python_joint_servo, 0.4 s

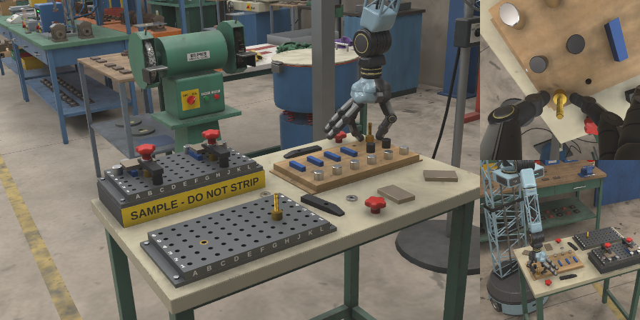R joints 25 71 1 91 -5 18 -59, 672 -279 43, 0 -1 -100, 78 62 0, 34, tips 0 -30 176, 30 125 157, 0 28 178, -30 125 157. Torso joints 840. Camera -29 1169 570, 60 -72 -35, -78 -63 -6
arm.servo_j([0.444, 1.244, 0.024, 1.580, -0.088, 0.314, -1.025])
arm.gripper.move(0.034)
arm.move_thumb(0.000, -0.030, 0.176)
arm.move_index(0.030, 0.125, 0.157)
arm.move_middle(0.000, 0.028, 0.178)
arm.move_ring(-0.030, 0.125, 0.157)
torso.move(0.840)

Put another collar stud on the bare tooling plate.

arm.servo_j([0.444, 1.245, 0.024, 1.579, -0.088, 0.314, -1.025])
arm.gripper.move(0.022)
arm.move_thumb(0.000, -0.025, 0.176)
arm.move_middle(0.000, 0.023, 0.178)
arm.move_ring(-0.030, 0.124, 0.157)
